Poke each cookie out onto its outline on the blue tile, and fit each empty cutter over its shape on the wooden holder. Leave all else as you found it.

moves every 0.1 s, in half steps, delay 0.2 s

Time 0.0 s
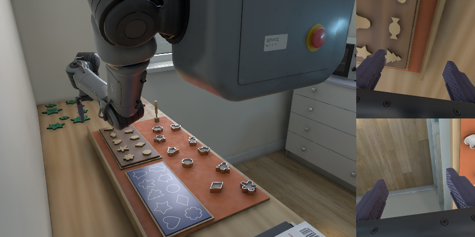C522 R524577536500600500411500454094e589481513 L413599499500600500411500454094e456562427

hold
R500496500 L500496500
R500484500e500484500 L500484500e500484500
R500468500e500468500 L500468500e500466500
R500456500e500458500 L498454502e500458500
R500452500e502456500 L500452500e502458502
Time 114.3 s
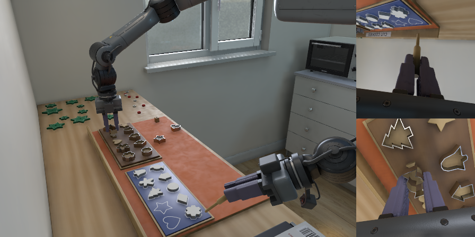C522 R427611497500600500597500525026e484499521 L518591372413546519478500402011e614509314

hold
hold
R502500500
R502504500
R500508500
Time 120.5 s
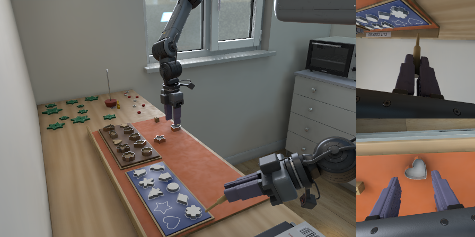C522 R487611515500600501558500419050e508489564 L518591372413546519478500402011e614509314

hold
hold
R498508502
R498516502
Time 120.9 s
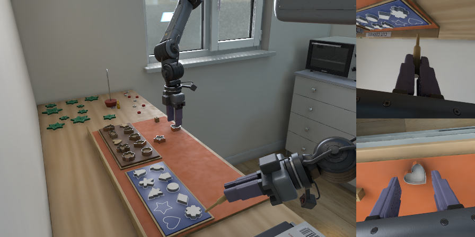C522 R488613515500600500555500416050e508489564 L518591372413546519478500402011e614509315

R500522502
R500524502
R500520502
R500512500
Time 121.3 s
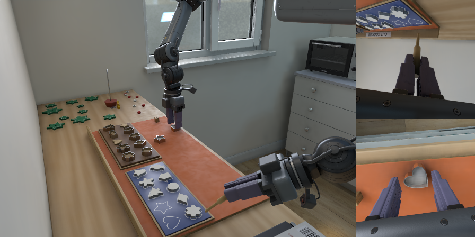C522 R488616515500600500555500416050e508491563 L518591372413546519478500402011e614509315

hold
R500502500
hold
hold
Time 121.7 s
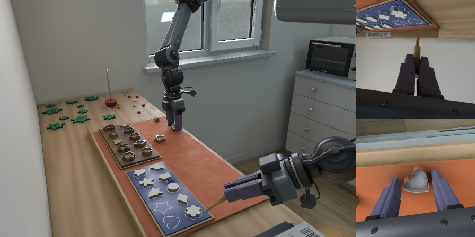C522 R488619515500600500555500416050e507493562 L518591372413546519478500402011e614509314

R500500500500498500460
R500500500500498500460
R500500500500500500460
R500500500500500500460
R500500500500500500490
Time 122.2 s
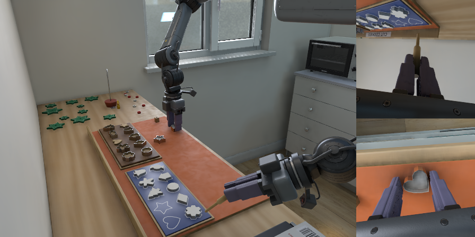C522 R488619516500600500556500417039e507493562 L518591372413546519478500402011e614509315

R500500500500500500490
R500500500500500500490
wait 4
R500482500
R500464498
R499458486500492500500
R499462465500482500500
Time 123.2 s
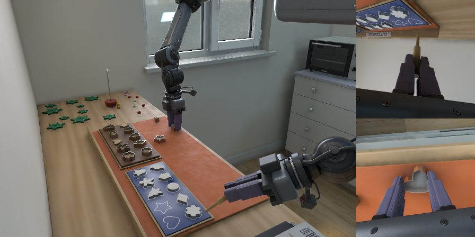C522 R488617515500600500555500417038e508492562 L518591372413546519478500402011e614509315

R501474428500466498500
R500488396500450498500e454532447
R501496381500442500500
R499498380500440502500
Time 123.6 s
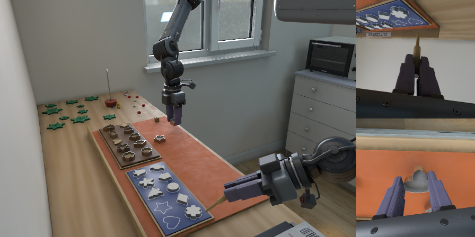C522 R488610510500600500564500423038e506491561 L518591372413546519478500402011e614509315

R501500381500440500500
R501500379500440500500
R501500379500442500500e457530395
R501500379500442500500e462524390
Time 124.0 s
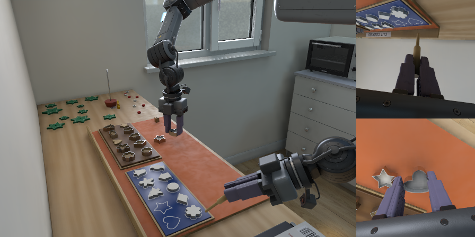C522 R488609480501600500593500464038e494501544 L518591372413546519478500402011e614509315

R499500380498440500500e470520388
R501500379498440500500e477514384
R501498379500440500500
R501498379500440500500
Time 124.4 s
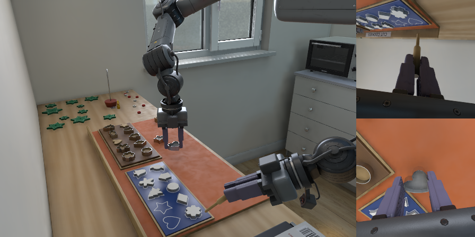C522 R488609457500600500600500503038e486507519 L518591372413546519478500402011e614509315

R501500379500440500500
R501500379498440500500
R501500379498440500500
R501500381500442500500 L498500502
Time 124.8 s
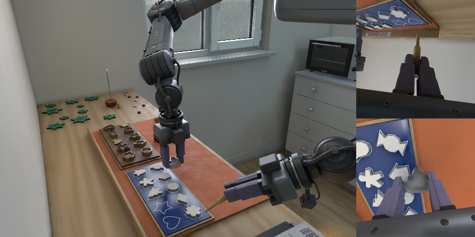C522 R488609426501600500585499553038e484508492 L518591372413546519478500402011e614509315

R501500381500442502500 L486504511
R499500384498442502500 L470510521
R499510400498448500500 L447514530
R499518418498460500500 L435516530
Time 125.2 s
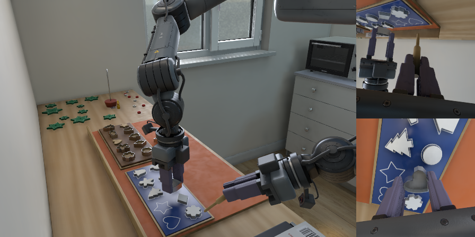C522 R489609399501600501552499585038e492506464 L517592373413546519478500402011e613510315

R499520449500476500500 L450512523
R499516476500488502500 L474506512
R498510492 L488502503
hold
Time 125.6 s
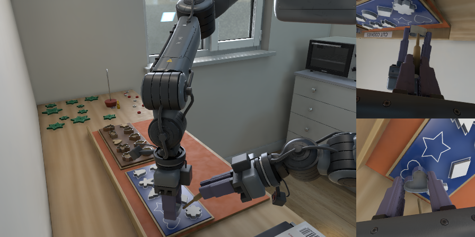C522 R489612381501600500524499597038e509506441 L505595379413546519478500402011e603515320

R498500500498500500500
R498500500
hold
L500502500
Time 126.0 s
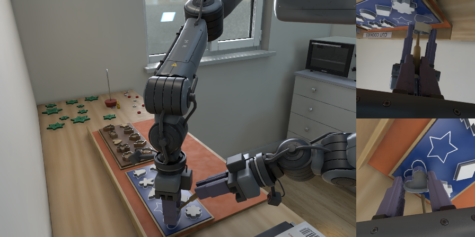C522 R488613380500600500522500598038e511507440 L503595379413546519478500402011e602516320

R500506500 L496506501e488500503
R498510500 L491512504
R498510500500498500500 L487516505
R498508500 L486520503
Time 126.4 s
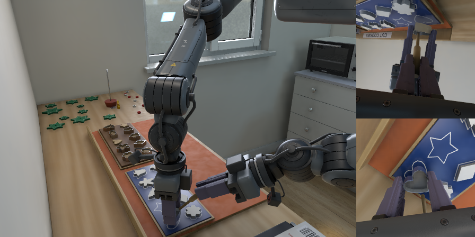C522 R488614380500600500522500598038e511507440 L503596379413546519478500402011e601516320

R500506500 L488518503
L488516503
L488512503
L490510502
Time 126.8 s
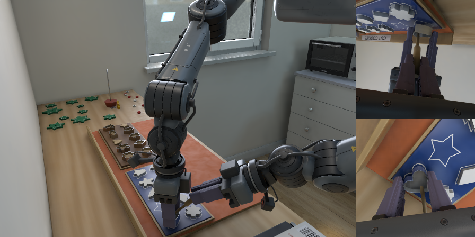C522 R488616380500600500521500598038e514509439 L500599380413546519478500402011e598518323

R500500500 L494508501
hold
hold
hold
